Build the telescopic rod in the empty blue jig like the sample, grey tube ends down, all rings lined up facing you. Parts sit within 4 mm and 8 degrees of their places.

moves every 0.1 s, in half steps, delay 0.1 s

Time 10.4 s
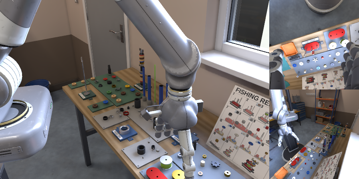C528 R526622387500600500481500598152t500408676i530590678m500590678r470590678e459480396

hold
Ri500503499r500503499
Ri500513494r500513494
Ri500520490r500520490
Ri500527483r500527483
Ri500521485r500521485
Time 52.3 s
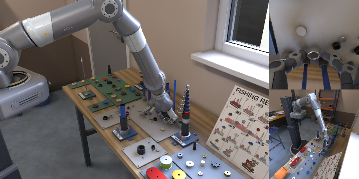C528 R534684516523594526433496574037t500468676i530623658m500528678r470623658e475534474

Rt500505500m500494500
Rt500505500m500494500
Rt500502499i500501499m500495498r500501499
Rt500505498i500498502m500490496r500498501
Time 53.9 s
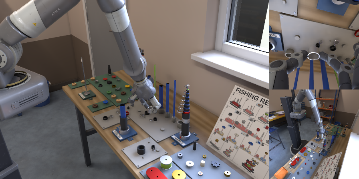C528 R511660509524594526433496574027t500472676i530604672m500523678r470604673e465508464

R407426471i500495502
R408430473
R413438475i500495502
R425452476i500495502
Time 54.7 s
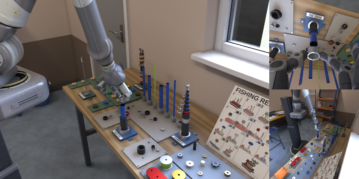C528 R480638499523594526433496574027t500472676i530595676m500523678r470605672e441482452

hold
R500510500e514510496
R500522500497500499500e525518497
R502524499e524518500
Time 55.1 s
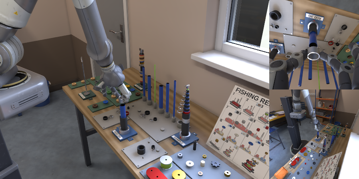C528 R480641499523594525433497574027t500472676i530595676m500523678r470605672e444484451

R501518502e519514498
R498512501e514510496
R499508498e510508498
R500508500e510506498
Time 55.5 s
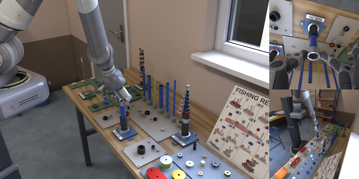C528 R480644500523594525433497574027t500472676i530595676m500523678r470605672e446487451

R500508500e510508498
R500510500e510510498
R500510500e512510497
R500506500e508506498
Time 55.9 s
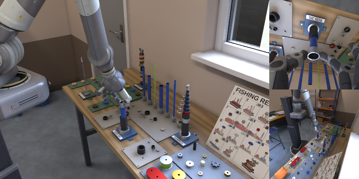C528 R480646500523594525433497574027t500472676i530595676m500523678r470605672e449489450

Re502502499
hold
hold
R500526500501500497500
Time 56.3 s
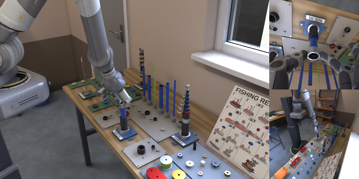C528 R480646500523594525433497574027t500472676i530595676m500523678r470605672e449489450

R500552500
R500560500
R500554500
R497536499
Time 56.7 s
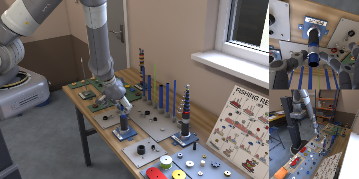C528 R480657499524594525433497574027t500472676i530595676m500523678r470605672e459498448

R497518499t500508498m500490497r500502498
R500506500t500503499m500496499r500501499
Rt500499500m500501500r500501500
Rt500497500m500502500
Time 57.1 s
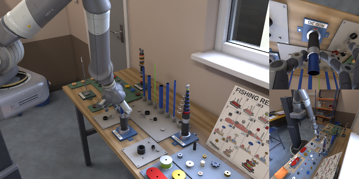C528 R480660499525594525433498574028t500472676i530595676m500524678r470602674e463503448

R500500500t500496500m500503500
Rt500496500m500504500
Rt500495500i500514493m500507500r500510493
Rt500497500i500517491r500513491
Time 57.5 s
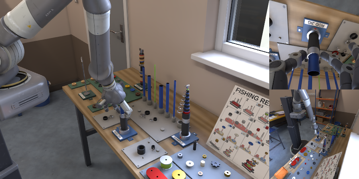C528 R480661499524594525433498574036t500468676i530595676m500528678r470605672e463503448

Rt500499500i500516490m500502500r500515489
R500486500t500498500i500516489m500503500r500511491
R500464500499498503500t500498500i500513490r500507494
R492440493497494504500i500509493r500504496e443436507
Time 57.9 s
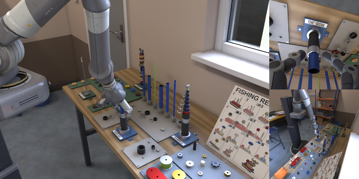C528 R480658499524594525433497574044t500465676i530619662m500533678r470620661e462502448

R482422480494492505500i500503497r500504496e416418513
R478422462493490508500i500505496r500504496e401416520
R481440436492488511500r500503497
R489474415490486511500i500503497
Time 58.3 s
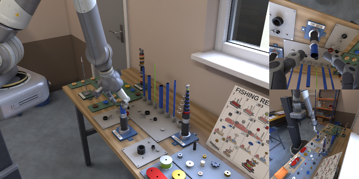C528 R476641491517596522427497569046t500464676i530624658m500534678r470621661e440482450

R502522406488484512500e511506486
R521560413486484513500r500503497e557540491
R544578433484484514500e578560510
R564580452484484512500r500503497
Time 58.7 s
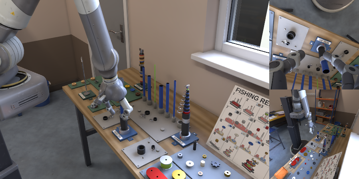C528 R480651473506599515419496559046t500464676i530625657m500534678r470619662e449489448

R576578464485484509500r500503497
R579576470486486507500r500506494
R570572471489490505500
R553562477491492504500
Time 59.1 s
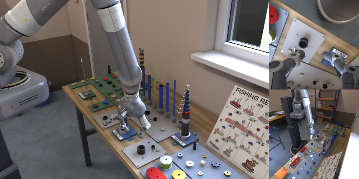C528 R494666466498600506414495551046t500464676i530625657m500534678r470618663e462502453

R531548481494494501500
R513532490496496500500
R505514496
hold
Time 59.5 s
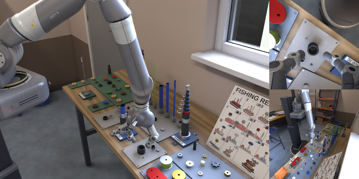C528 R501676462496600502412495548046t500464676i530625657m500534678r470619662e470514456

hold
hold
R497514499
R497526499
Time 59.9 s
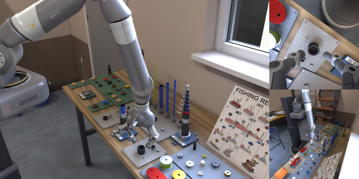C528 R501676462496600502412496548046t500464676i530625656m500534678r470619662e470513456

R498528501
R500524500t500504500m500496500
R500516500t500511500m500489500
R500510500t500502500i500497502m500497500r500505496
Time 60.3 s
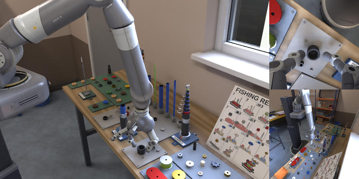C528 R500682462496600502412496548043t500466676i530625656m500532678r470619662e472518456

Rt500502500i500500501m500498500r500506495
Rt500501500m500498500
R500500500t500503499i500498502m500496499r500501499
Ri500496504m500496499r500498502
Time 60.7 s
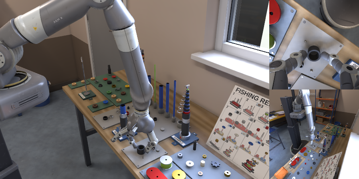C528 R500682462496600502412496548033t500470676i530624658m500527678r470624658e473519456

Ri500495505r500497502
Ri500494504r500497502
Ri500498501r500497502
Rt500501500r500496503
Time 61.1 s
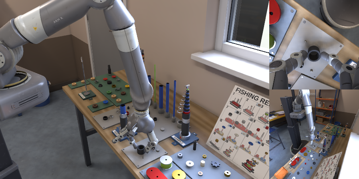C528 R500683462496600502412496548032t500471675i530617664m500526678r470620661e473519456

R500496500
R500476500
R498452501
R496422506
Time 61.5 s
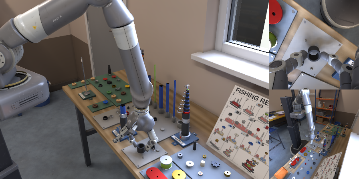C528 R500679462496600502412496548032t500471675i530614666m500526678r470616663e472517456

R493398512r500499501
R487388524500500500500
R480390538
R471402556
